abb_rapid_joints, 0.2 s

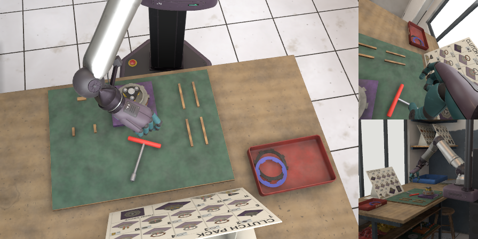R joints 11 50 -15 70 53 74 -116, 619 -72 974, 1 4 -100, 30 95 4, 39, tips 15 10 116, 15 84 117, 7 43 74, -10 40 66, -21 39 60. Torso joints 706. Base. Camera 1056 -9 1949, -42 4 -90, 0 100 4
MoveAbsJ [11.4,49.9,-14.6,70.5,53.3,73.8,-116.2], vmax, fine, tool0;
g_MoveTo 39.2;
Set_thumb [14.6,9.6,115.9];
Set_index [15.3,84.3,116.8];
Set_middle [6.6,43.2,74.1];
Set_ring [-10.0,40.1,65.9];
Set_little [-21.1,39.4,59.7];
Set_torso [706.1];
Set_base [0.0,0.0,0.0];

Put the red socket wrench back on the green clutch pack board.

MoveAbsJ [11.3,48.3,-14.8,71.0,52.6,74.9,-115.2], vmax, fine, tool0;
g_MoveTo 39.5;
Set_thumb [14.6,9.6,115.4];
Set_index [15.3,84.2,116.9];
Set_middle [6.6,43.2,74.2];
Set_ring [-10.0,40.2,65.8];
Set_little [-20.8,39.3,59.7];
